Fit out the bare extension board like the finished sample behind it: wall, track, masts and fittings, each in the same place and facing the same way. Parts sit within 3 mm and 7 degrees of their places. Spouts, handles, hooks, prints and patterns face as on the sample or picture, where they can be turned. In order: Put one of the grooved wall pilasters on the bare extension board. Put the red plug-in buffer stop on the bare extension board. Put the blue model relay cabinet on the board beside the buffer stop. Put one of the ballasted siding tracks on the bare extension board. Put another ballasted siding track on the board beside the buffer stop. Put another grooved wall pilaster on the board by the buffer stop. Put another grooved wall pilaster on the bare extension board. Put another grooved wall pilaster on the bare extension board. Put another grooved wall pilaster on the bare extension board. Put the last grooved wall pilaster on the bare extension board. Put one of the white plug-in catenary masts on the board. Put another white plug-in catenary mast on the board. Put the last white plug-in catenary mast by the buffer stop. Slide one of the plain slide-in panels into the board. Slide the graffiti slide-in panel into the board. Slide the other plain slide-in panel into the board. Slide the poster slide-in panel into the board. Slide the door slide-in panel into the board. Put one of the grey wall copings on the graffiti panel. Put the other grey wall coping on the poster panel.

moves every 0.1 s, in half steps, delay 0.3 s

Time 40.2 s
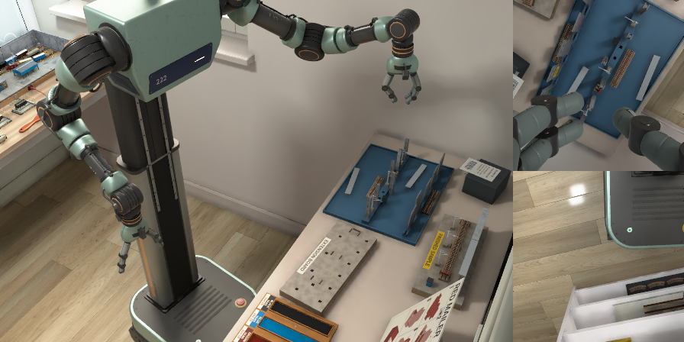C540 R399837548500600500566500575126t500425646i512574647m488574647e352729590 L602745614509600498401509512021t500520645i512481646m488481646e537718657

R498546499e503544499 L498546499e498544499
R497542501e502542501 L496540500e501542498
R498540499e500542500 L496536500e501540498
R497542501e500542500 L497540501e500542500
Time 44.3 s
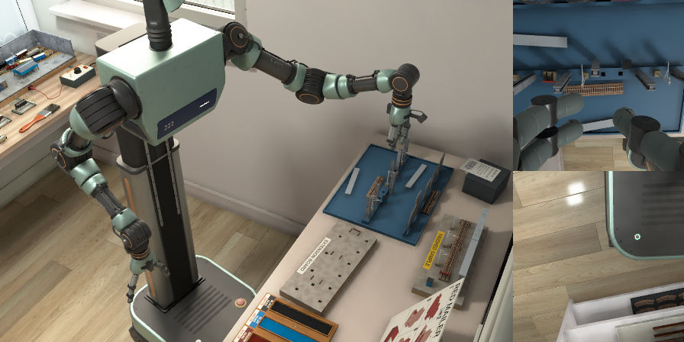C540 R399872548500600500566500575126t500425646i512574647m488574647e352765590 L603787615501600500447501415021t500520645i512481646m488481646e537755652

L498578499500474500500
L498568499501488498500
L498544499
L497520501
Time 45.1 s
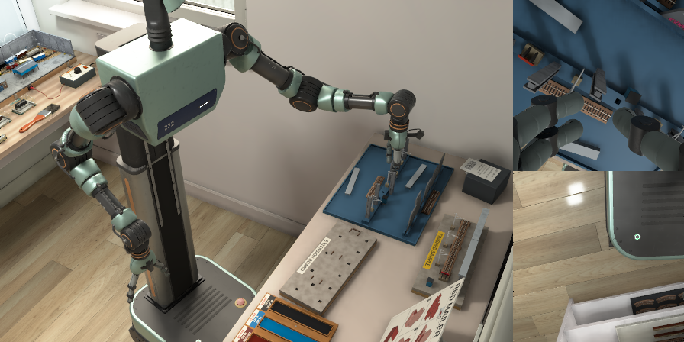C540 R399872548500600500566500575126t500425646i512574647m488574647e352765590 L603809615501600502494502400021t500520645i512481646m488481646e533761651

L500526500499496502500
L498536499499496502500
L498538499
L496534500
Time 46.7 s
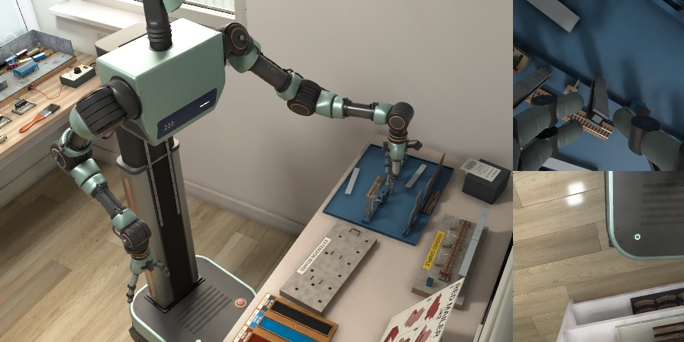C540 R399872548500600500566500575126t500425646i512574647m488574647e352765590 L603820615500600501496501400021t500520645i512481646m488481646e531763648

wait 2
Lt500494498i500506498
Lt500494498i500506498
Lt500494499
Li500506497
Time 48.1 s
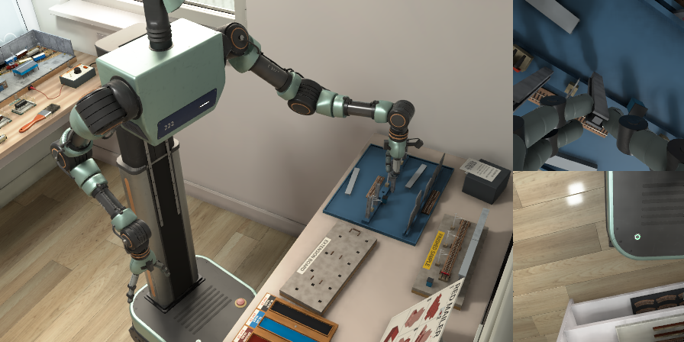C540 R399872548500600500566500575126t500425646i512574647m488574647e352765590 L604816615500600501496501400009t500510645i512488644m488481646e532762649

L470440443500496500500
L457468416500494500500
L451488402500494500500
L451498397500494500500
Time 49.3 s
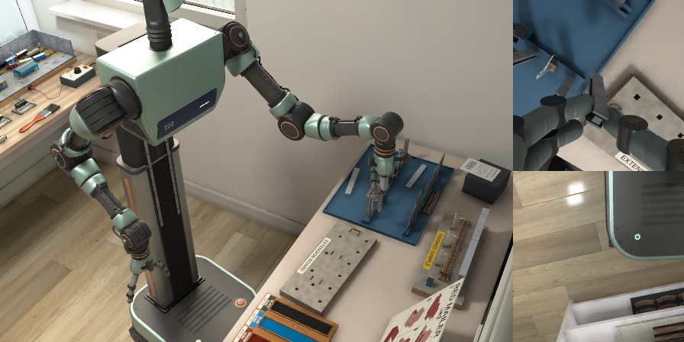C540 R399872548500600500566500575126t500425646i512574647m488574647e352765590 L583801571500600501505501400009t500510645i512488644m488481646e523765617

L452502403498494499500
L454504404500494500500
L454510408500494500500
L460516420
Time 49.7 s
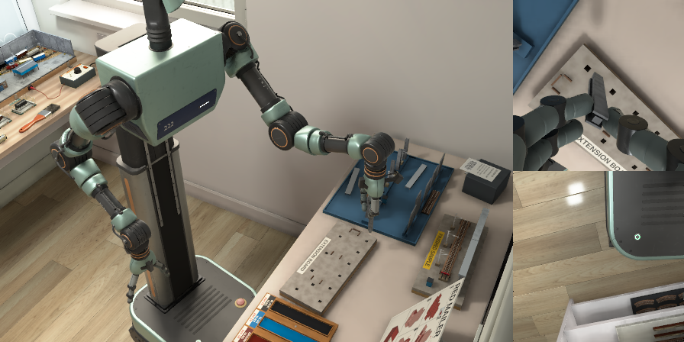C540 R399872548500600500566500575126t500425646i512574647m488574647e352765590 L571802547500600501510501400009t500510645i512488644m488481646e514760598

L471522446498498499500
L485524472498498499500
L495516493
hold
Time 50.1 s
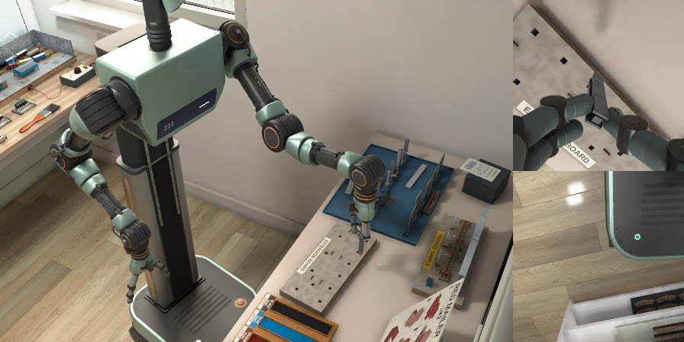C540 R399872548500600500566500575126t500425646i512574647m488574647e352765590 L562805528500600502513502401009t500510645i512488644m488481646e511752587

hold
hold
hold
hold
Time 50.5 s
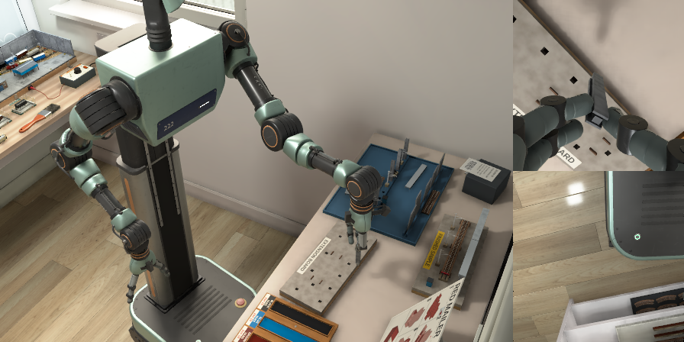C540 R399872548500600500566500575126t500425646i512574647m488574647e352765590 L561808526500600501514501401009t500510645i512488644m488481646e511752587

L500498504
hold
hold
hold
B499500495
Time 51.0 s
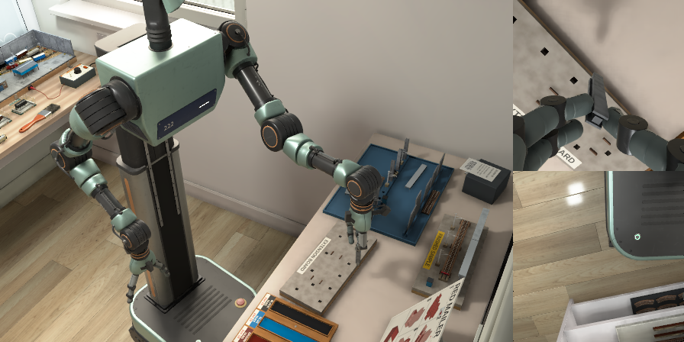C540 R399872548500600500566500575126t500425646i512574647m488574647e352765590 L561808526500600501514501401009t500510645i512488644m488481646e511752587

B496499481
B492498463
B488497449
B486497442
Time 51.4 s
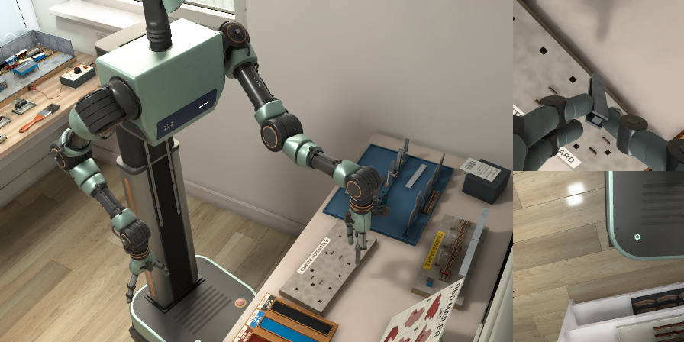C540 R398872548500600500567500574126t500425646i512574647m488574647e352765591 L560808525500600501513501401009t500510645i512488644m488481646e510752587

B487497445
B490498454
B494499472
L506502501
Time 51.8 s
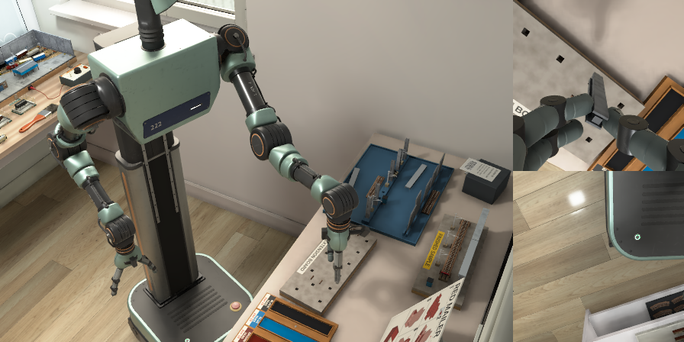C540 R385872555500600500577500563126t500425646i512574647m488574647e346765602 L541808507501600501498501400009t500510645i512488644m488481646e502752577

hold
hold
hold
hold
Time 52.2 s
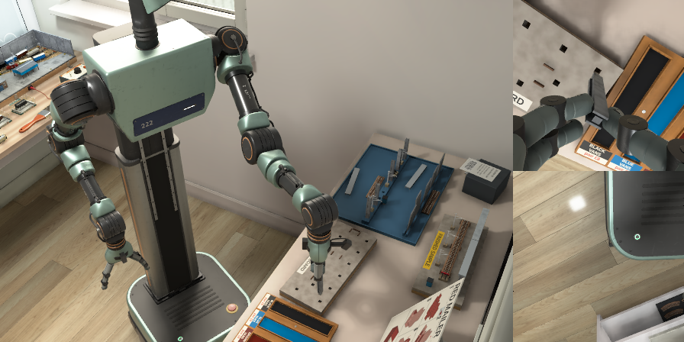C540 R379872559500600500582500558126t500425646i512574647m488574647e343765611 L531808500501600501491501400009t500510645i512488644m488481646e496752571

hold
hold
hold
hold
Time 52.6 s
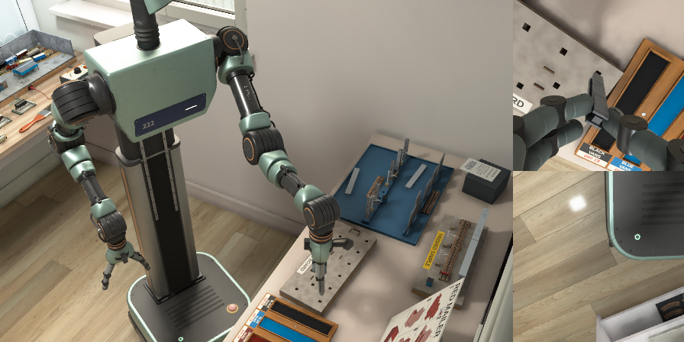C540 R379872559500600500581500558126t500425646i512574647m488574647e343765611 L532808500501600501491501400009t500510645i512488644m488481646e497752571

hold
L498508504
L496518503
L497524501
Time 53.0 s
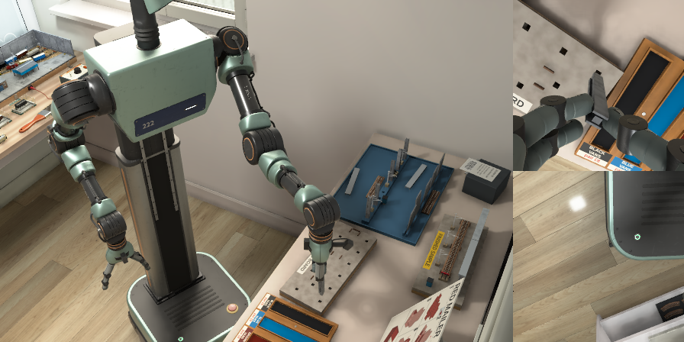C540 R379872559500600500581500558126t500425646i512574647m488574647e343765611 L532808500501600501491501400009t500510645i512488644m488481646e497752571

L499520502
L501510503
hold
hold
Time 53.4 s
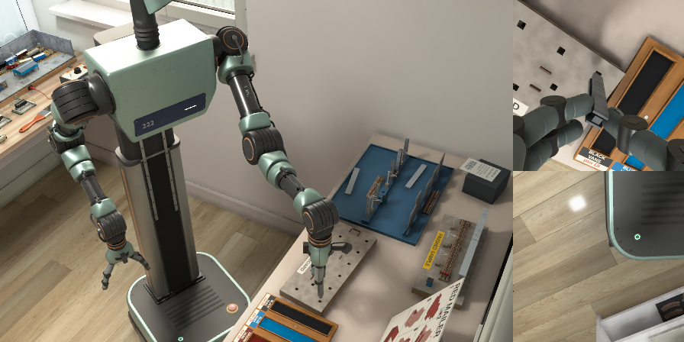C540 R379872559500600500581500558126t500425646i512574647m488574647e343765611 L532813500501600501491501400009t500510645i512488644m488481646e497752571

L499498502
hold
hold
L501500503498502504500
L501502503496504504500
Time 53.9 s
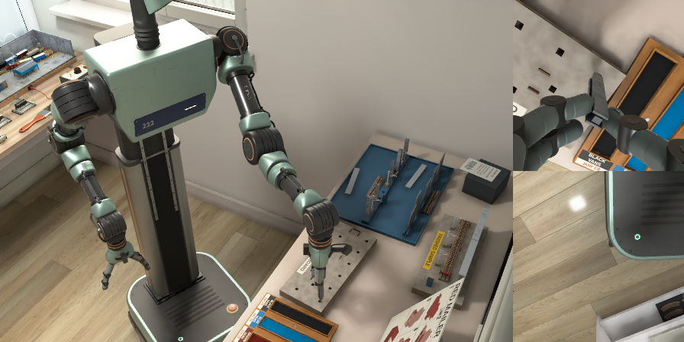C540 R379872559500600500581500558126t500425646i512574647m488574647e343765611 L532813500501600501491501400009t500510645i512488644m488481646e497752571

L503502504495504506500
L502502505495504506500
hold
L499500502499500502500
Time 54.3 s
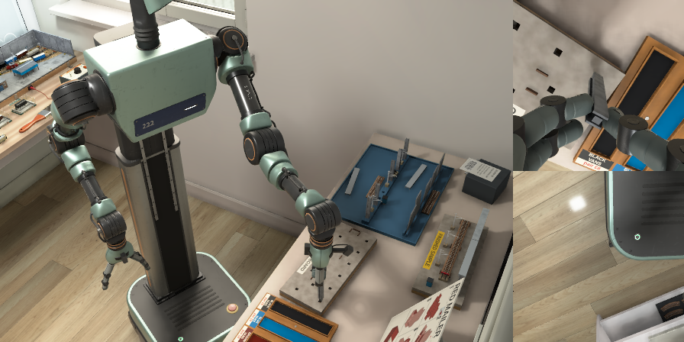C540 R379872559500600500581500558126t500425646i512574647m488574647e343765611 L532814500498600499489499401009t500510645i512488644m488481646e497753572

hold
L499498502
hold
hold
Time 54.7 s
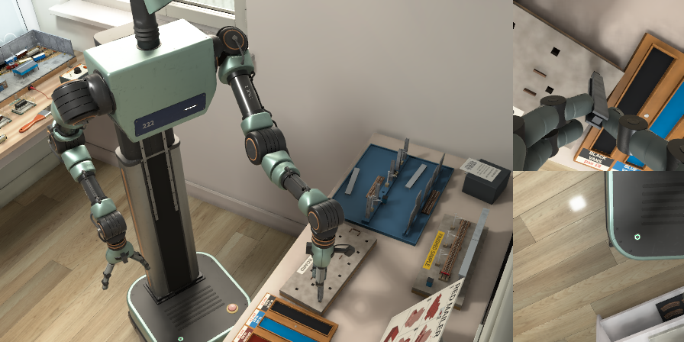C540 R379872559500600500581500558126t500425646i512574647m488574647e343765611 L532814501496600498488497401009t500510645i512488644m488481646e498753573

L499500502
L499504502500502500500
L499504502
L498504504
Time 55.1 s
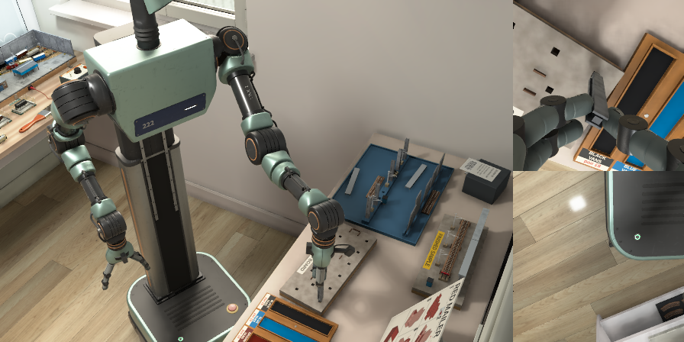C540 R379872559500600500581500558126t500425646i512574647m488574647e343765611 L532814501496600498488497401009t500510645i512488644m488481646e498753573

L498504504
L499506502
L499506502
hold
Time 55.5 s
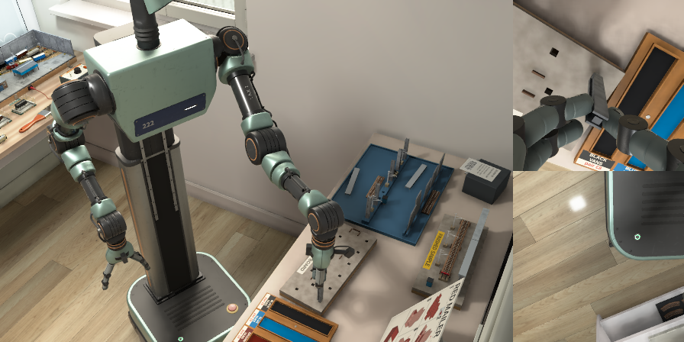C540 R379872559500600500581500558126t500425646i512574647m488574647e343765611 L532816501496600498487497401009t500510645i512488644m488481646e498753573

hold
Lt500503499i500497499
hold
Lt500503499
Lt500504499i500497499
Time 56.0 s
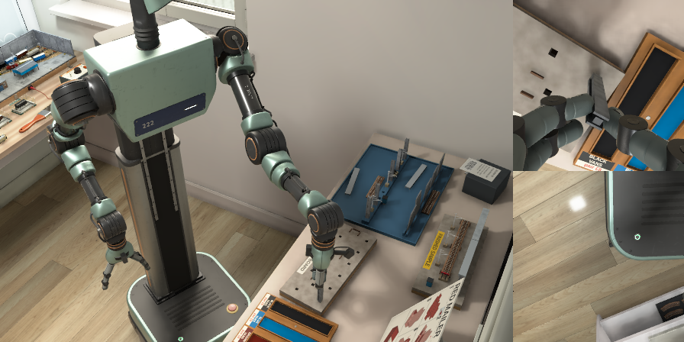C540 R379872559500600500581500558126t500425646i512574647m488574647e343765611 L532816501496600498487497401009t500511645i512489644m488481646e499753573

Lt500506501i500496500
Lt500506502i500494502
Li500498502
Li500500501
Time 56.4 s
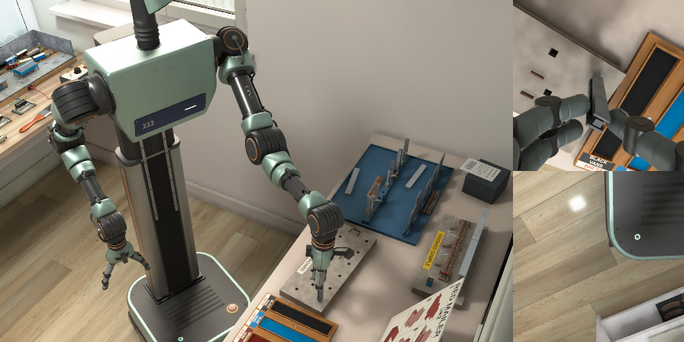C540 R379872559500600500581500558126t500425646i512574647m488574647e343765611 L532817501496600498487497401015t500515643i512485642m488481646e499753573

Li500501501
Lt500501500i500500501
hold
Li500499501
L501494503i500497501
L501480503t500496499i500500501m500502500
L500466504t500499500i500500501m500500501
L502460514492500498500t500497499i500501500m500502499
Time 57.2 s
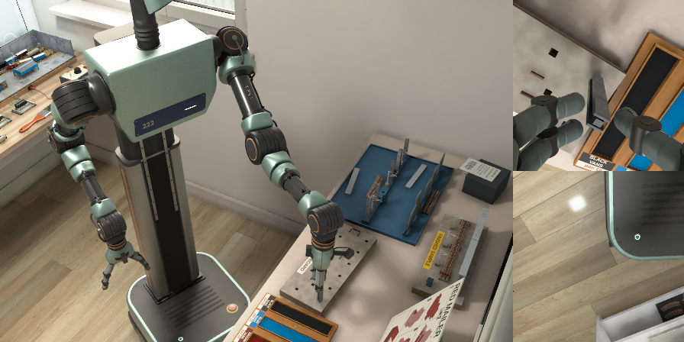C540 R379872559500600500581500558126t500425646i512574647m488574647e343765611 L532817501496600498487497401022t500521645i512481646m488481646e499753573

L507466526487500496500t500502500m500499500
L507488530487498496500
L507506526487498498500t500502501
L504518515i500500501
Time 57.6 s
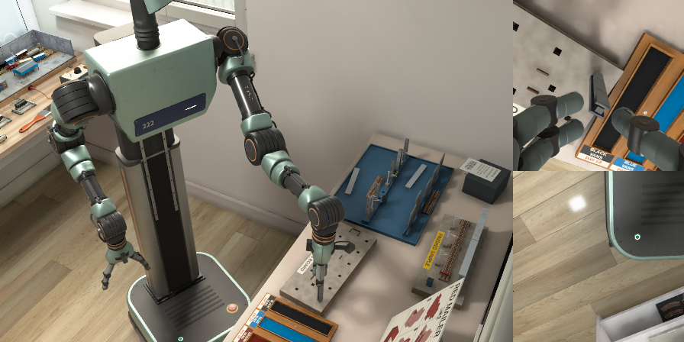C540 R379872559500600500581500558126t500425646i512574647m488574647e343765611 L532811501496600495487495401020t500519645i512481646m488482647e497756575

L502518505
L499516502
L498518504
L499522506
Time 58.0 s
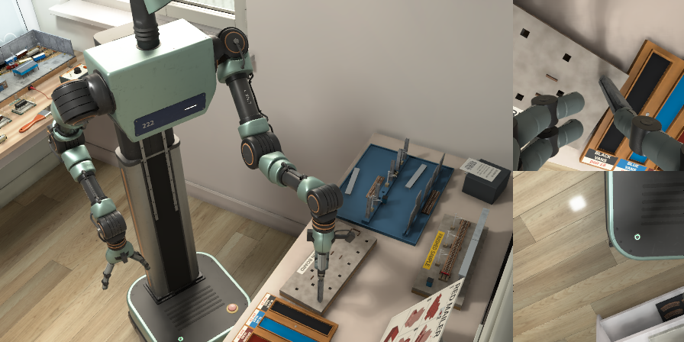C540 R379872559500600500581500558126t500425646i512574647m488574647e343765611 L534811506498599487488487402022t500520645i512481646m488481646e495764582

L499524506
L500522504
L500518504
L499508506504500500500
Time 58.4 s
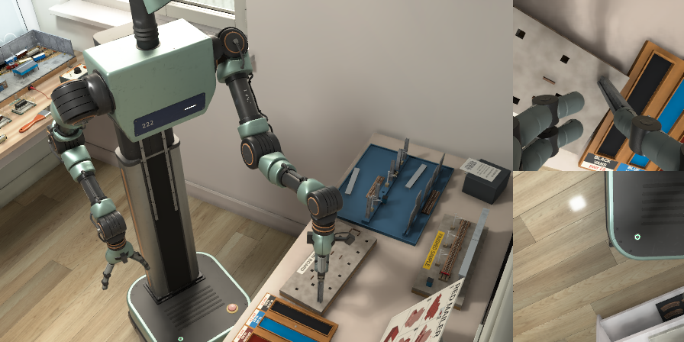C540 R379872559500600500581500558126t500425646i512574647m488574647e343765611 L534813506498599486488486402021t500520645i512481647m488481646e495765582

L500496504
L499480502
L499464502t500501501
L496456503
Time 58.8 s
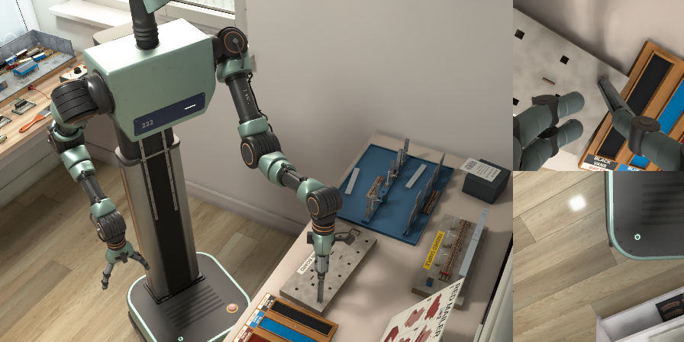C540 R379872559500600500581500558126t500425646i512574647m488574647e343765611 L534813506498599486488486402021t500519645i512481647m488481646e495765582

L496462503
L499476502
Lt500499499
hold
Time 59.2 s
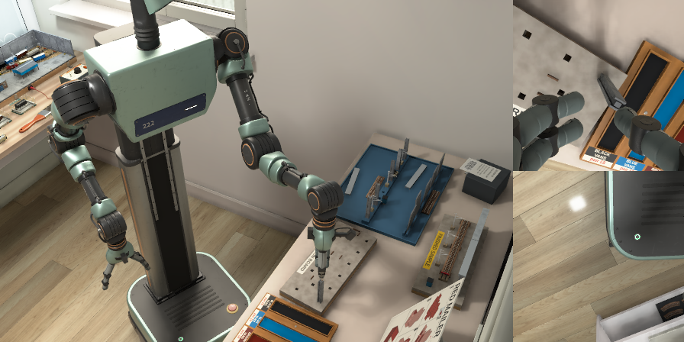C540 R379872559500600500581500558126t500425646i512574647m488574647e343765611 L534807506498599487488487402023t500521646i512481647m488481646e495764581

hold
L499488502t500504500i500496499m500496500
L499480502
L499484502i500496500
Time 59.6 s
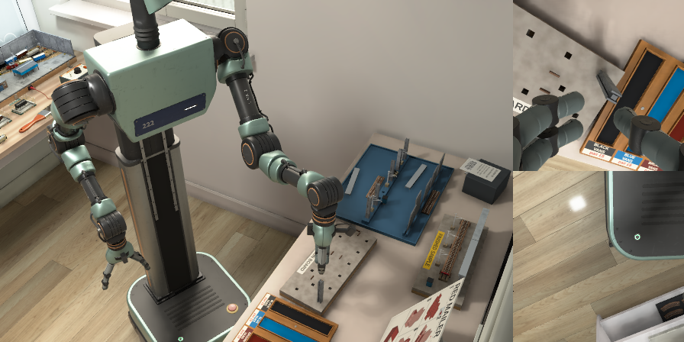C540 R379872559500600500581500558126t500425646i512574647m488574647e343765611 L534805506498599487488487402022t500520645i512481647m488481646e495763581

hold
hold
L499498502
B500500501
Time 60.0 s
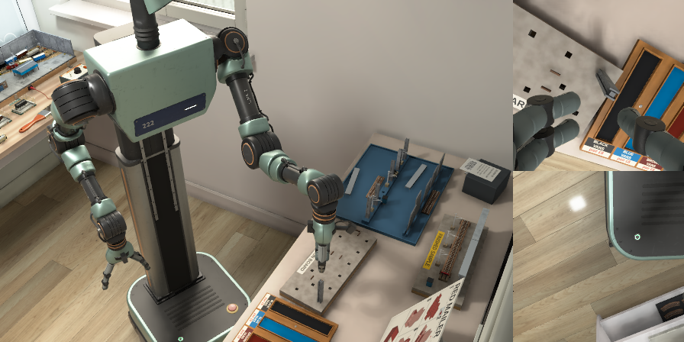C540 R379872559500600500581500558126t500425646i512574647m488574647e343765611 L534803506498599487488487402030t500524645i512477647m488477646e495763580

B502501511
B506502528
B509503543
B510504546
B508503535
B504502518
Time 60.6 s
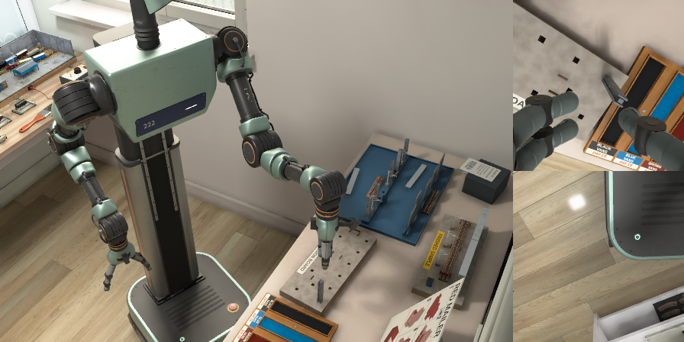C540 R382872557500600500579500561126t500425646i512574647m488574647e344765608 L538802510499599487491487401030t500524645i512477647m488477646e497763583

hold
hold
hold
hold
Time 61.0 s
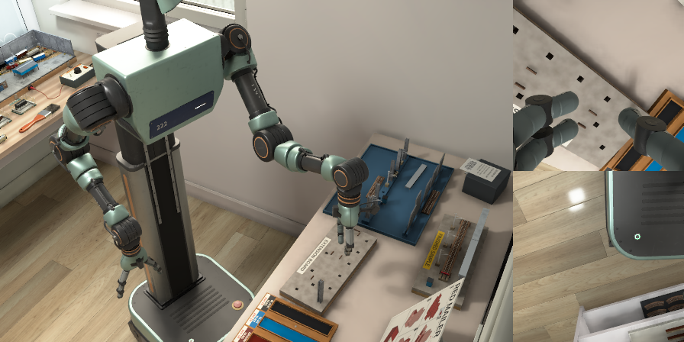C540 R392872552499600500573500569126t500425646i512574647m488574647e348765598 L553803522500599487502487401030t500524645i512477647m488477646e503763590

hold
hold
hold
hold
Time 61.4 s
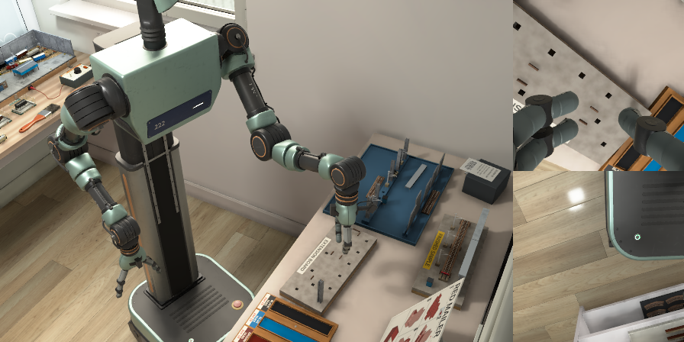C540 R391872553500600500573500569126t500425646i512574647m488574647e348765599 L551802522500599487501487401030t500524645i512477647m488477646e503763589

hold
L507498517501508498500
L518500536501520498500
L531504563502532496500
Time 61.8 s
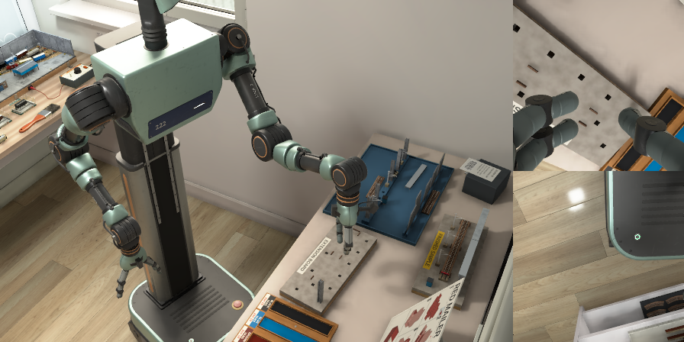C540 R391872552500600500573500569126t500425646i512574647m488574647e348765599 L552802522500599487501487401030t500524645i512477647m488477646e503763589

L540504582503542495500
L546504596503550495500
L550504601503554495500
L550504601503556495500
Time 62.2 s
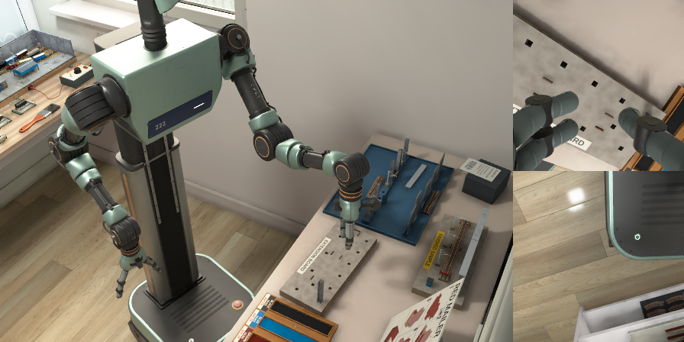C540 R391872552500600500573500569126t500425646i512574647m488574647e348765599 L556803531500599488484488402030t500524645i512477647m488477646e507767597

L549504598503554495500
L550506601504556496500
L548506597504554496500
L549504598504554496500
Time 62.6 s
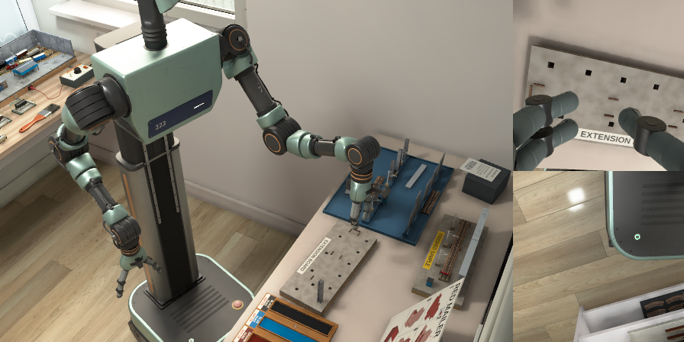C540 R391872553500600500573500569126t500425646i512574647m488574647e348765599 L566804549500599490451491413030t500524645i512477647m488477646e513770609

L549504598503554495500
L549504600502556496500
L549504600504556497500
L549504600504554497500
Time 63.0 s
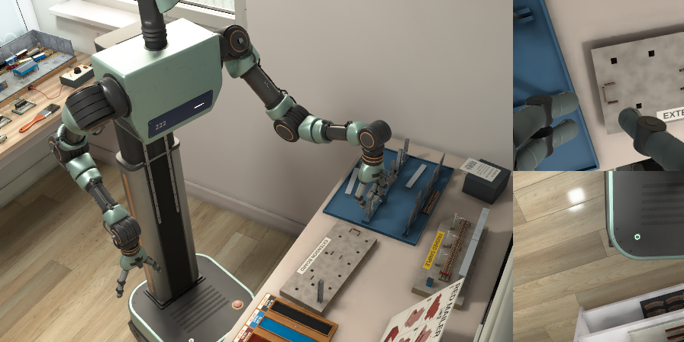C540 R391872552500600500573500569126t500425646i512574647m488574647e348765599 L577806570500600493421495439030t500524645i512477647m488477646e521770627

L549504600504554497500
L548504597504554497500
L548504597504554497500
L549504600504556497500
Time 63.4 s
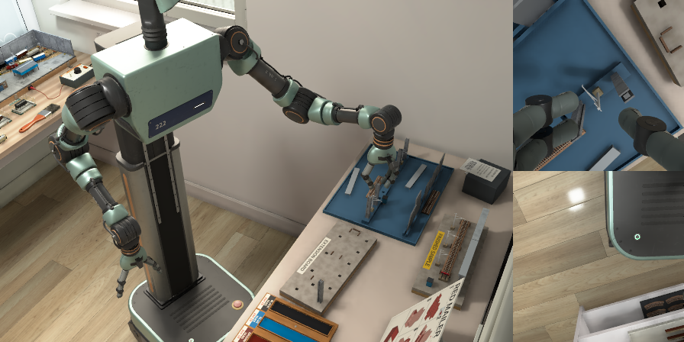C540 R391872552500600500573500569126t500425646i512574647m488574647e348765599 L589807595499600495402498481030t500524645i512477647m488477646e530764649

L548504597504556497500
L548508597504554497500
L547514595503554499500
L540530582503546499500
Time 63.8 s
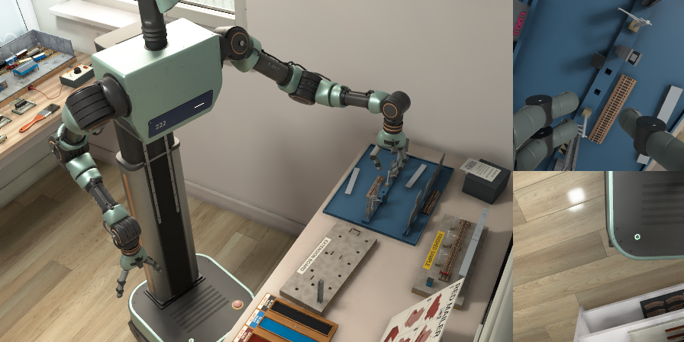C540 R391872553500600500573500569126t500425646i512574647m488574647e348765599 L600809616499600497402500521030t500524645i512477647m488477646e534756661

L531546564503538499500
L517548538503524499500
L505538513501510498500
L499520502
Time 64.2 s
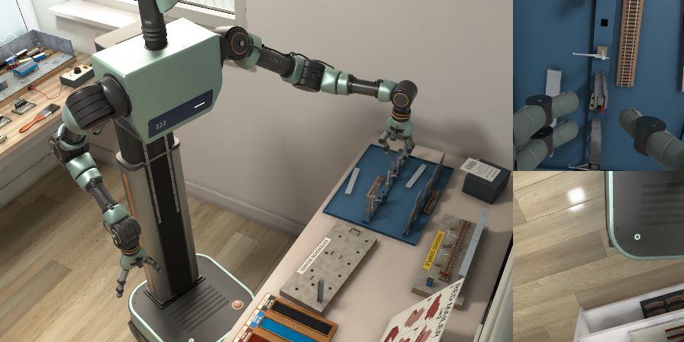C540 R391872553500600500573500569126t500425646i512574647m488574647e348765599 L609813633499600499415500552030t500524645i512477647m488477646e536752664

hold
hold
hold
hold
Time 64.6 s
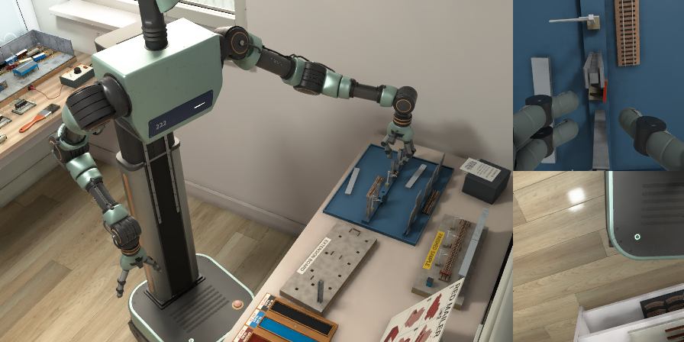C540 R391872553500600500573500569126t500425646i512574647m488574647e348765599 L612821638499600500421500561030t500524645i512477647m488477646e536753661

hold
L496496498
L497496496
hold
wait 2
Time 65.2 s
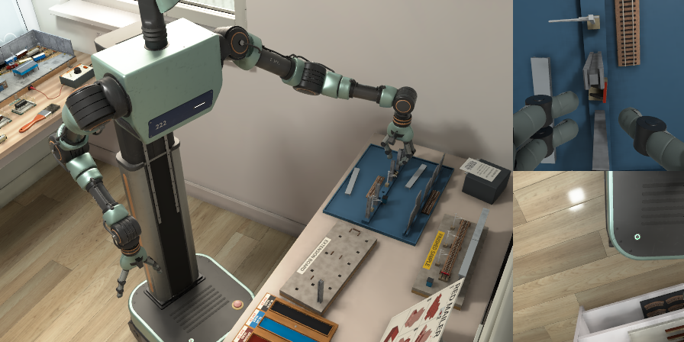C540 R391872553500600500573500569126t500425646i512574647m488574647e348765599 L611821638500600500421500561030t500524645i512477647m488477646e536753661

L496510498
L498524499502498501500
L497542501
L498550499
L496550498
